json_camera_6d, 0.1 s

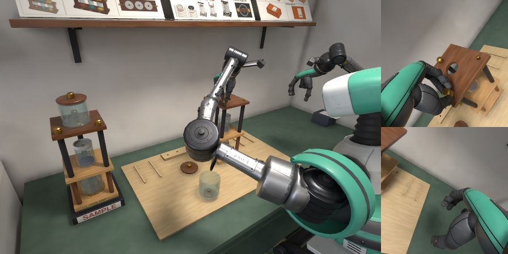R 488 -142 968, -2 89 46, -38 -43 82, 64, tips 15 7 125, 24 86 125, 7 87 125, -10 40 66, -22 39 59. L 150 -122 910, -3 86 52, 12 52 -85, 10, tips 14 -35 123, 24 -60 125, 6 -61 125, -10 -42 56, -22 -42 51. Base. Camera 660, 2 -89 -46
{"right": {"position": [0.488, -0.142, 0.968], "rotation": [-0.924, 0.160, -0.347, -0.381, -0.434, 0.816], "gripper": 0.064, "thumb": [0.015, 0.007, 0.125], "index": [0.024, 0.086, 0.125], "middle": [0.007, 0.087, 0.125], "ring": [-0.010, 0.040, 0.066], "little": [-0.022, 0.039, 0.059]}, "left": {"position": [0.150, -0.122, 0.910], "rotation": [0.993, -0.034, 0.114, 0.115, 0.515, -0.849], "gripper": 0.010, "thumb": [0.014, -0.035, 0.123], "index": [0.024, -0.060, 0.125], "middle": [0.006, -0.061, 0.125], "ring": [-0.010, -0.042, 0.056], "little": [-0.022, -0.042, 0.051]}, "base": [0.000, 0.000, 0.000]}

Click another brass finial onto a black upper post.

{"right": {"position": [0.488, -0.142, 0.968], "rotation": [-0.924, 0.160, -0.347, -0.381, -0.434, 0.816], "gripper": 0.064, "thumb": [0.015, 0.008, 0.125], "index": [0.024, 0.086, 0.125], "middle": [0.007, 0.086, 0.125], "ring": [-0.010, 0.040, 0.066], "little": [-0.021, 0.039, 0.058]}, "left": {"position": [0.150, -0.114, 0.914], "rotation": [0.993, -0.035, 0.114, 0.116, 0.515, -0.849], "gripper": 0.000, "thumb": [0.016, -0.057, 0.114], "index": [0.021, -0.047, 0.120], "middle": [0.006, -0.049, 0.119], "ring": [-0.010, -0.042, 0.056], "little": [-0.022, -0.042, 0.051]}, "base": [0.000, 0.000, 0.000]}
